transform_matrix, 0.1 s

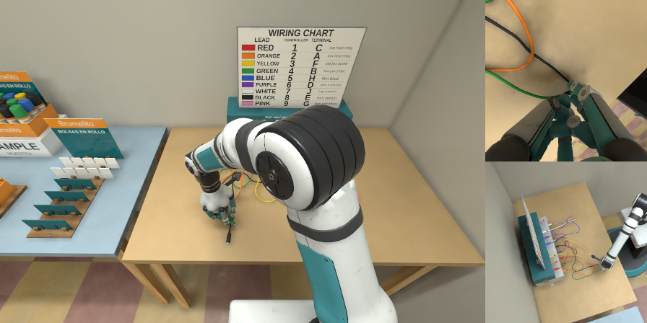R 435 250 874, -12 -21 -97, -97 22 7, 19, tips 0 24 107, 19 -8 153, 9 14 151, 5 -11 124, 24 9 78. Base. Head 0 45. Camera 23 188 1557, 71 0 -71, 0 -100 0
matrix: -0.200 -0.972 -0.120 0.435 -0.952 0.222 -0.211 0.250 0.232 0.072 -0.970 0.874; gripper: 0.019; thumb: 0.000 0.024 0.107; index: 0.019 -0.008 0.153; middle: 0.009 0.014 0.151; ring: 0.005 -0.011 0.124; little: 0.024 0.009 0.078
base: 0.000 0.000 0.000
head: 0.001 0.785

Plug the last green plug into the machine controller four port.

matrix: -0.201 -0.972 -0.118 0.435 -0.953 0.222 -0.208 0.249 0.228 0.071 -0.971 0.865; gripper: 0.024; thumb: 0.000 0.028 0.100; index: 0.013 0.000 0.150; middle: 0.010 0.005 0.149; ring: 0.012 -0.017 0.113; little: 0.021 0.007 0.092
